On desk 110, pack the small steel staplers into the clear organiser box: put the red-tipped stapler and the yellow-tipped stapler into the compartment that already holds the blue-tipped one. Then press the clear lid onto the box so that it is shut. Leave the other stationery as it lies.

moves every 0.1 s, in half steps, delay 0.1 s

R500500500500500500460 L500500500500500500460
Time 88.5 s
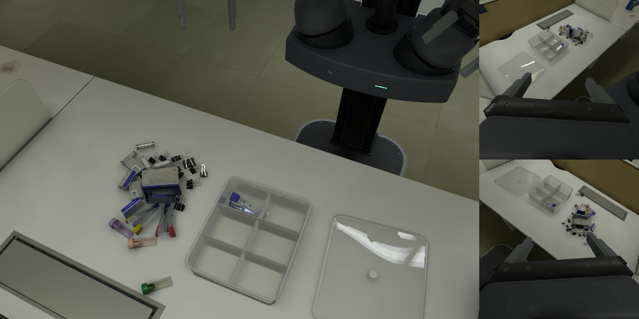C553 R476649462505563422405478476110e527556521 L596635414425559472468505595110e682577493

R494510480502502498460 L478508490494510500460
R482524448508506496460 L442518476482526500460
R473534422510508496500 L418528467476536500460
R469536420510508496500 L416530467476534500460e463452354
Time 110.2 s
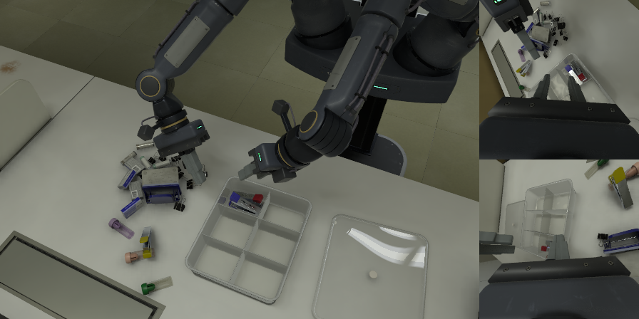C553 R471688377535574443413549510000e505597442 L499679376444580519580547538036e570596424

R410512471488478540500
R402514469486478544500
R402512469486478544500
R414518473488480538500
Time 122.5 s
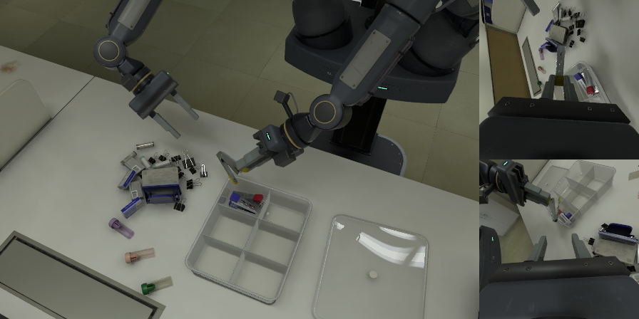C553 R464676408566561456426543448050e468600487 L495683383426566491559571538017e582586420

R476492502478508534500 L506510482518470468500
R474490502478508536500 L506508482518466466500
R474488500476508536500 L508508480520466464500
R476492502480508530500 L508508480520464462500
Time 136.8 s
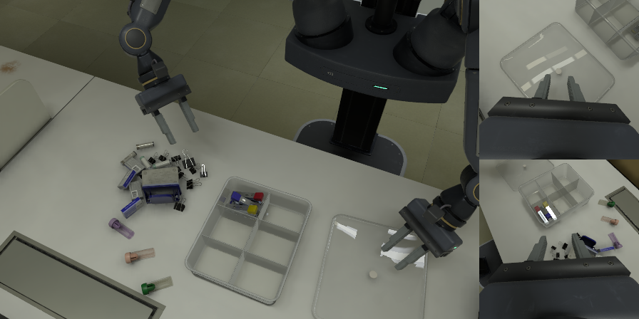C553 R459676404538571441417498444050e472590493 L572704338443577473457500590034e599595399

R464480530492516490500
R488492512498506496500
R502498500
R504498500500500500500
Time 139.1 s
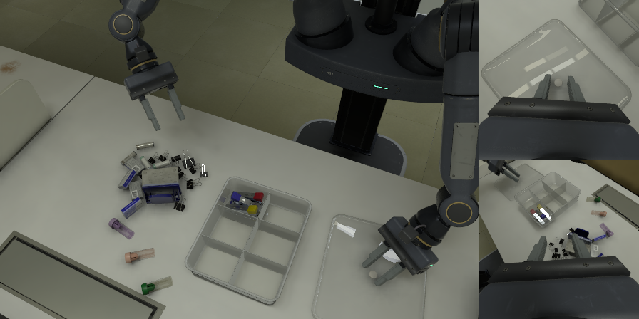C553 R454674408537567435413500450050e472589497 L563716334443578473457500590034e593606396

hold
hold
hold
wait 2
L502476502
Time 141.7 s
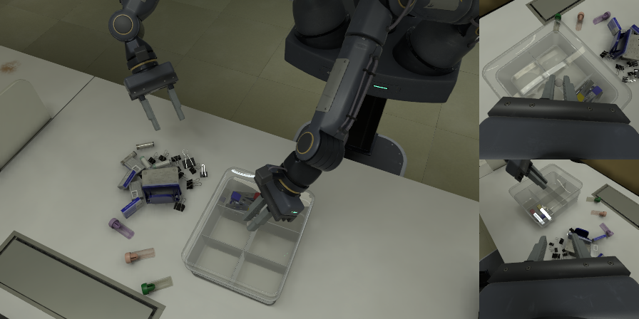C553 R454674408537567435413500450050e472589497 L498697355441578477463500593016e564606425

L504508500
hold
hold
L504508500
L504518498
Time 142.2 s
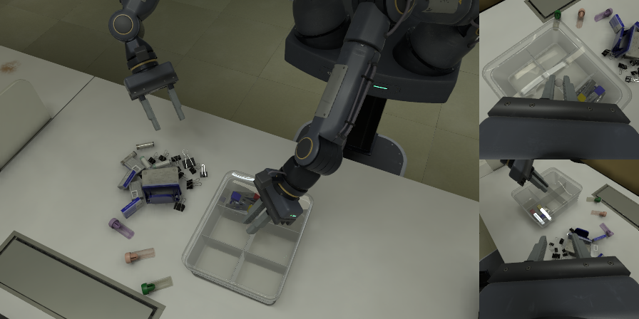C553 R454674408537567435413500450050e472589498 L498698355441577477463500593016e564607424

L504520498
L504514500
L504512502
L506514502
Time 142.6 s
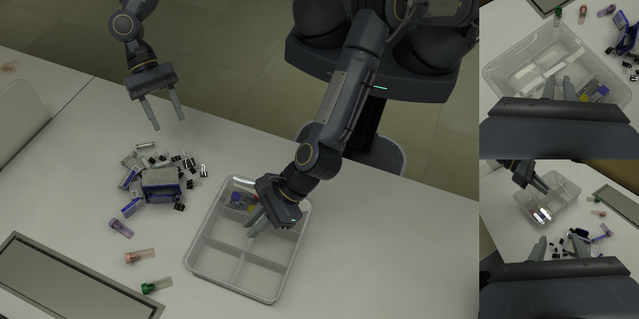C553 R454674408537567435413500450050e472589497 L498702354441577477463500593016e564609423

L508520504
L508526504
L510534504
L512542506
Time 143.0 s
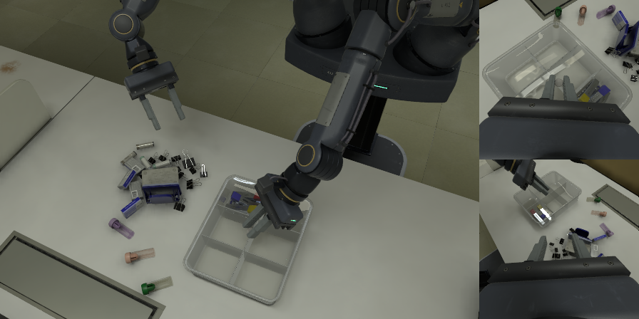C553 R455674408537567435413500450050e472589497 L498702354440576476463501593016e564609421

hold
hold
L510528504504500492500
L508516502
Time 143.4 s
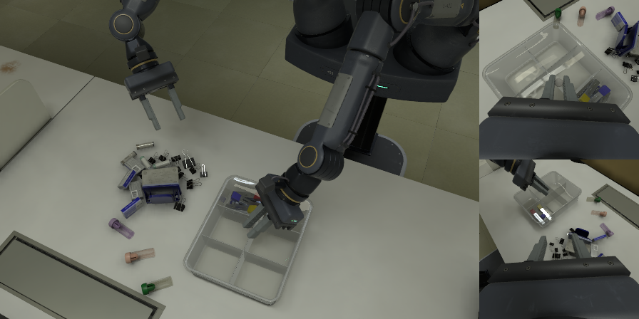C553 R455674408537567435413500450050e472590497 L498703354439575475464501593016e565609421

L504506502
L504498502
L502492502
L502488502
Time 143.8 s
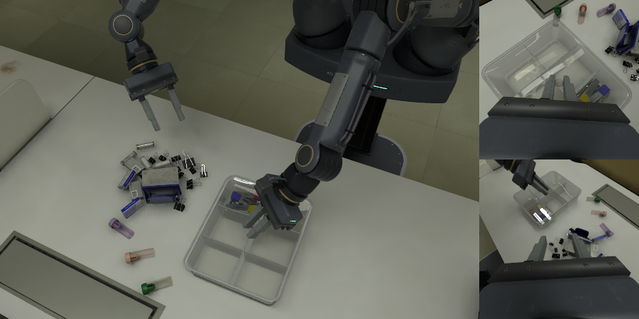C553 R454674408537567436413500450050e472590497 L498703354441577477464500593016e564609422

hold
L502490502
hold
hold
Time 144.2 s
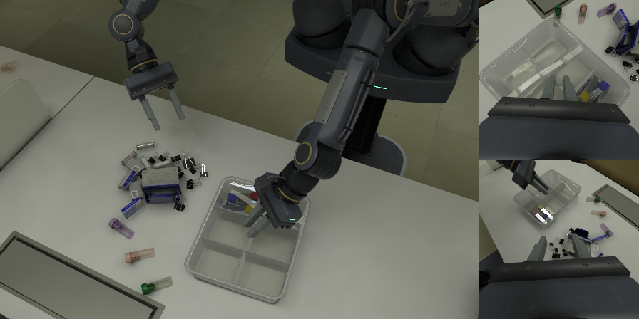C553 R454674408537567435413500450050e472589498 L498702354442578476464501593016e564609423

hold
L502502500
L502506500500500500524
L504506502
hold
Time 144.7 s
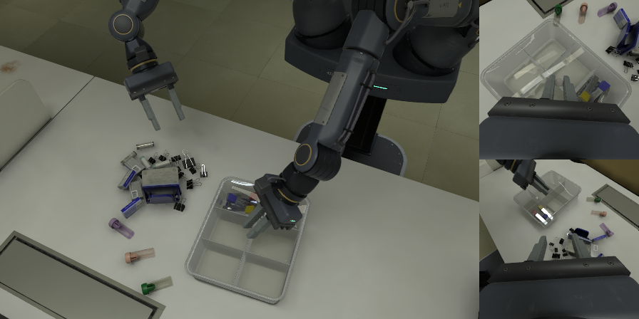C553 R454674408537567435413500450050e472589498 L498702354442578477463501593016e564609422

hold
hold
hold
L502496502
L508476504
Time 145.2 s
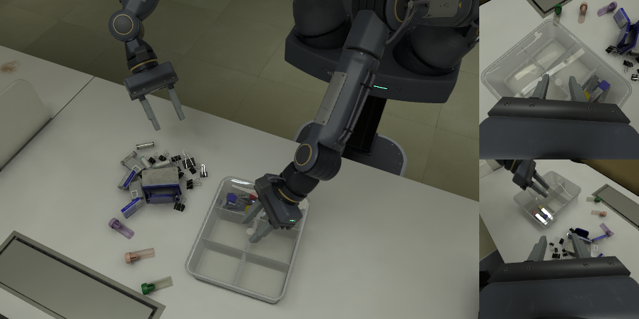C553 R454674408537567435413500450050e472589497 L498703354442578477464501593040e564609422

L516450506e506466516
L530426510500500502500e514444524
L542418516
L552410520
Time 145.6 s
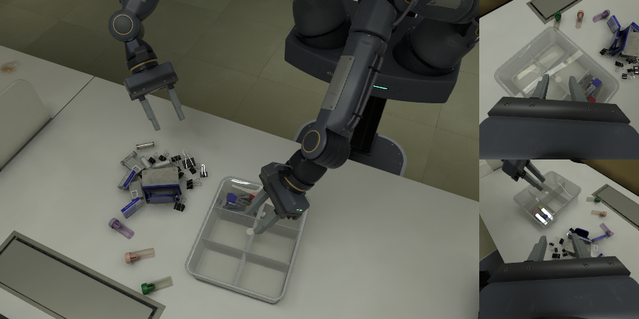C553 R454674408537567435413500450050e472589497 L502692356441577476464501593040e565602425

L556410524
L554416522
L544432518
L526460510
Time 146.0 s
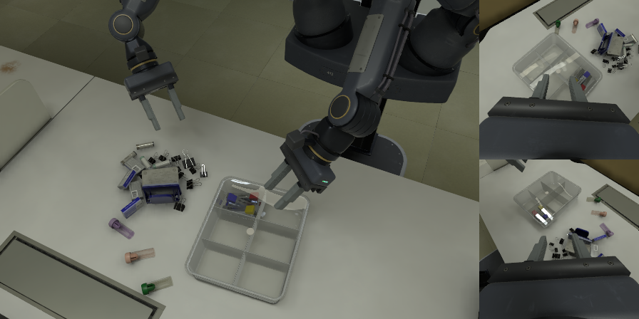C553 R455674408537567435413500450050e472589497 L513673360441577477463500593040e575583433

L512484504
hold
hold
R494512472500512500497e492516488
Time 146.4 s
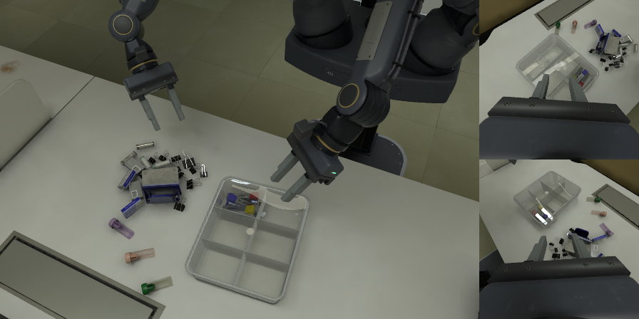C553 R454674408537567436413500450050e472589497 L514671361441577477464500593040e576582434

R486528442502524500500e488526468 L502500500
R479538420502532500500e488532452
R475542414502536502500e492532442
R475542414502538502497e497532436
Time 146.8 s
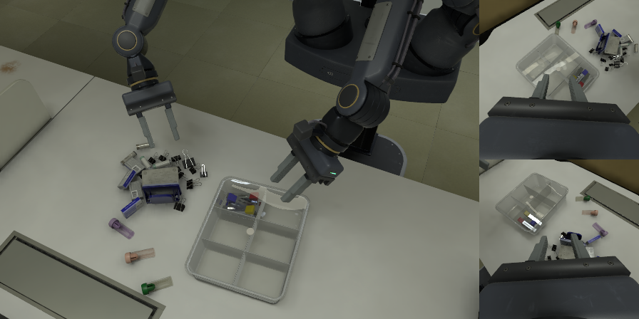C553 R451680396526567431406501465047e470594492 L514671361441577477464500593040e576582434

R475542416504538502500e503532432
R475540414504538502497
R473540414502538502500
R473542414502538502497
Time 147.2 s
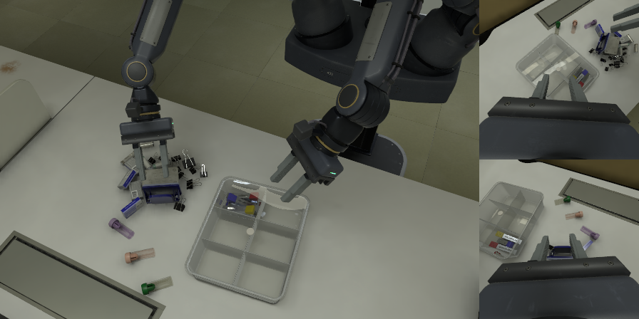C553 R445689378508569428400501490041e470600478 L514671361441577477464500593040e576582434

R473542418502538502500
R475538422502534502497
R479530436502530502500
R488516462500518502497
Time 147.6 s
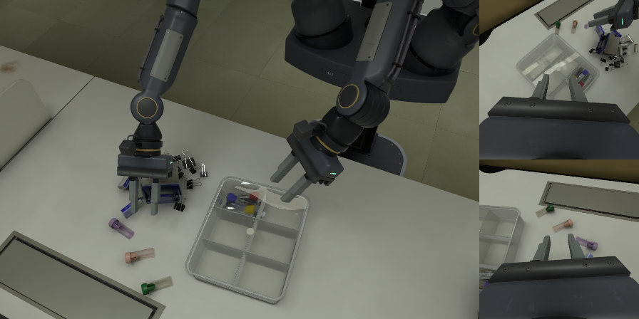C553 R439698360488571430401500517035e478610456 L514671361441577477464500593040e576582434

R498504484500508500500
R498498500500502500497
hold
R502498502500500502497
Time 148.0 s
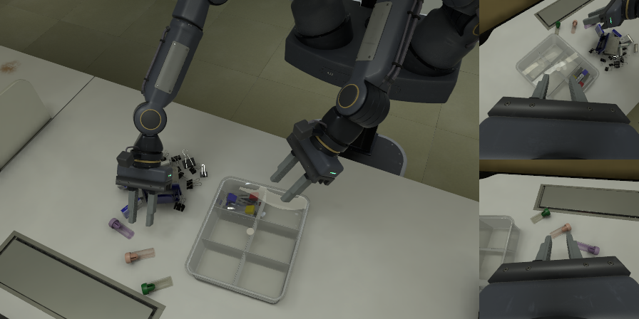C553 R439699358486571431402501520029e480612454 L514671361441577477464500593040e576582434

hold
R502498502500500500497
hold
R502498502500500500497
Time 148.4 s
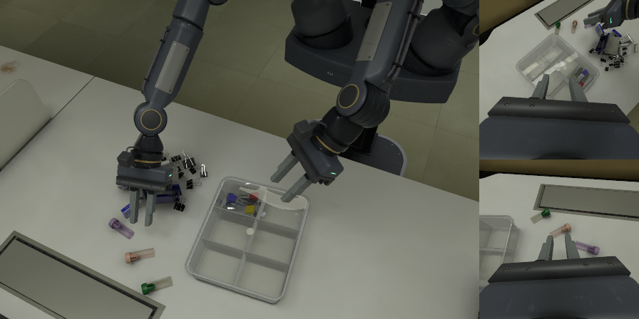C553 R439699358486571431402500520023e480612454 L514671361441577477464500593040e576582434

hold
R504496500500500500497
hold
R502496502500500500497
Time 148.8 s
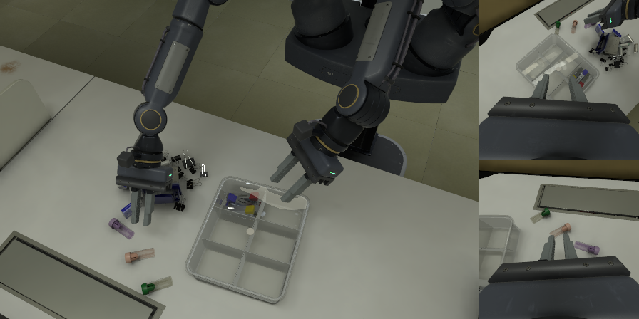C553 R439699358486571431402500520017e480612454 L514671361441577477464500593040e576582434

R502498502
R502498502500500502497
hold
R502498502500500500497
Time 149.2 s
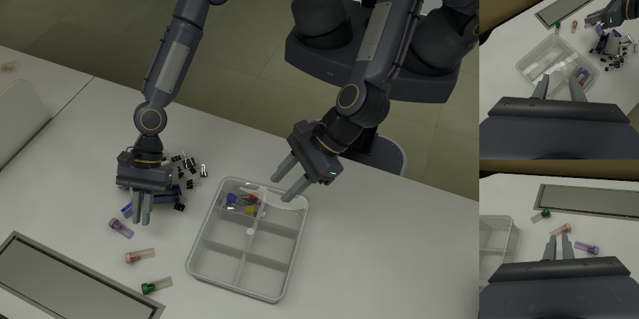C553 R439699358486571431402500520011e480611454 L514671361441577477464500593040e576582434

hold
R502498502500500500497
hold
R502502496
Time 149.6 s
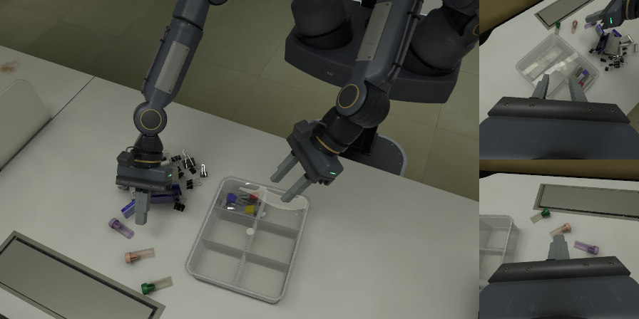C553 R439699358486571431402500520000e480611454 L514671361441577477464500593040e576582434

R500514482
R496528470
R496536464
R494536464
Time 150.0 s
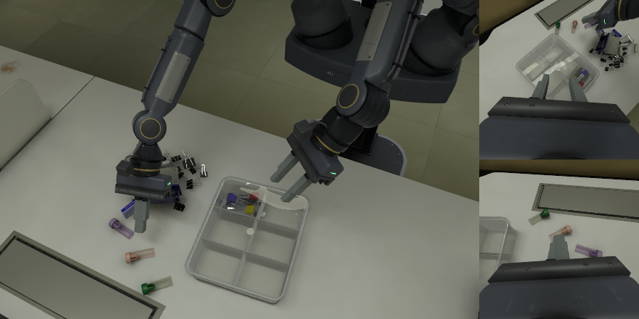C553 R438703354486571431402500520000e481616451 L514671361441577477464500593040e576582434

R496534466
R496528472
R500518484
R502510494
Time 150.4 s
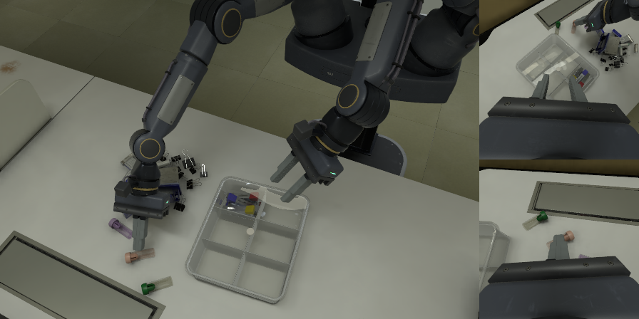C553 R437710347486571431402500520000e484629445 L514671361441577477464500593040e576582434

R502506500
R500506504
R500504508
R500500510
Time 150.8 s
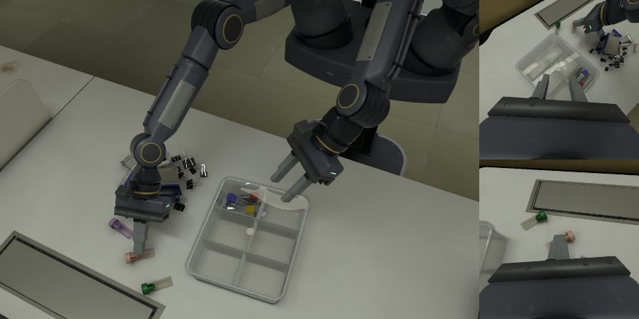C553 R436712347486571431402500520000e484632444 L514671361441577477464500593040e576582434

R500498512
R500498512
R500498512
R500496510
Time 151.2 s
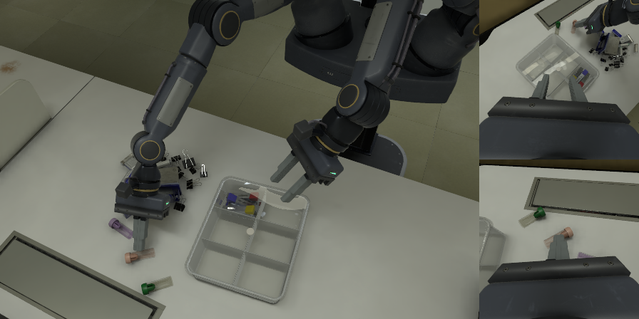C553 R436713349486571431402500520000e483630445 L514671361441577477464500593040e576582434

R502492506
R502486504
R502474504
R504462510
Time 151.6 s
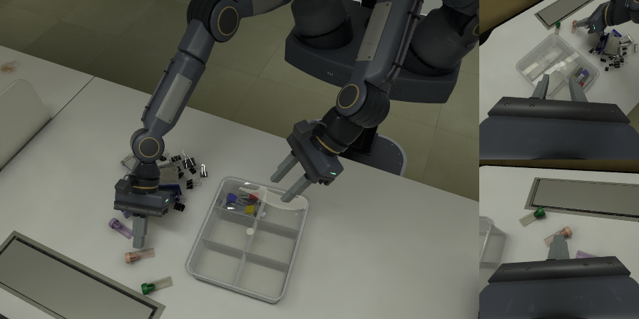C553 R436710350486571431402500520000e482627446 L514671361441577477464500593040e576582434

R508448520
R510440530
R510442532
R508452528
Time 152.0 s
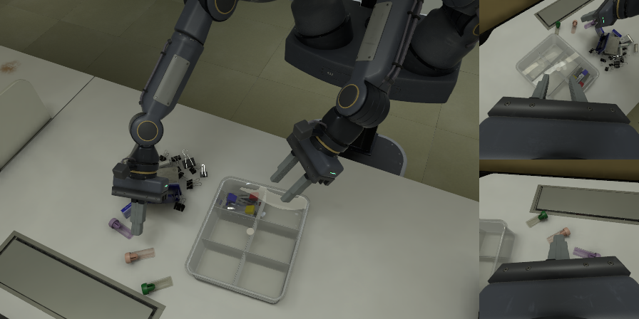C553 R437701354486571431402500520000e481618449 L514671361441577477464500593040e576582434

R506472516
hold
hold
hold
hold
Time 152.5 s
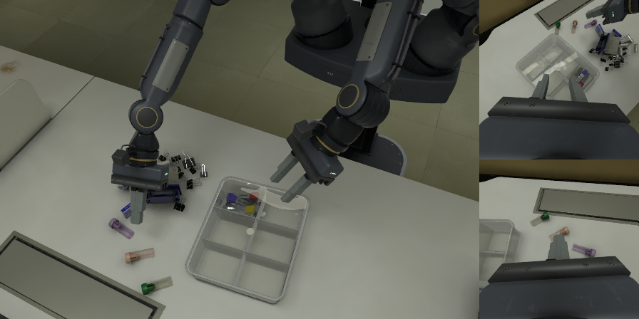C553 R437696357486571431402500520000e481611453 L514671361441577477464500593040e576582434

R500516488
R500536474
R502550464
R500546464
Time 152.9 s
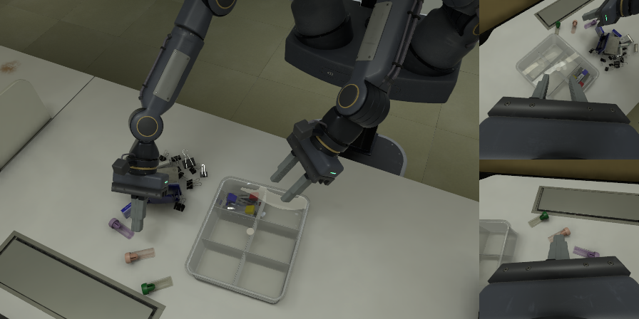C553 R437701353486571431402500520000e482615450 L514671361441577477464500593040e576582434

R500544468
R500538474
R502526484
R502514494
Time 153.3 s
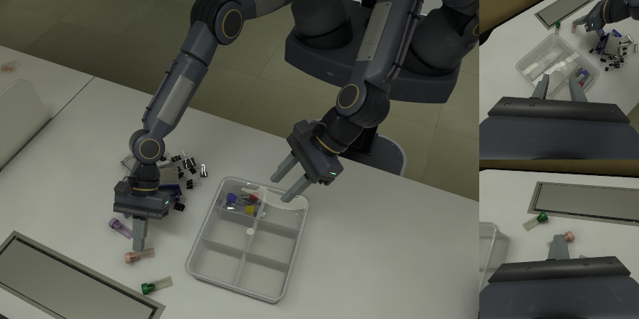C553 R437711347486571431402500520000e484631444 L514671361441577477464500593040e576582434

R502506500
R502506502
R502504502
hold
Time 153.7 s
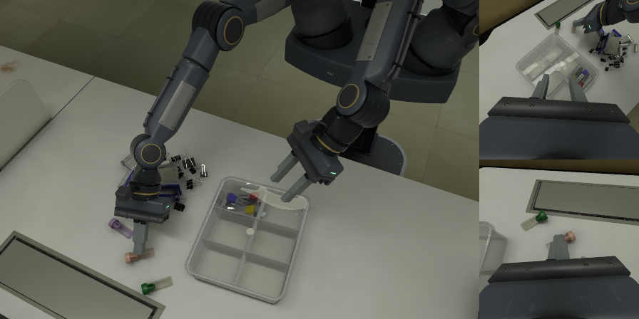C553 R436712346486571431402500520000e484632443 L514671361441577477464500593040e576582434

hold
R502502506
R502502510
R500502512
R500502512
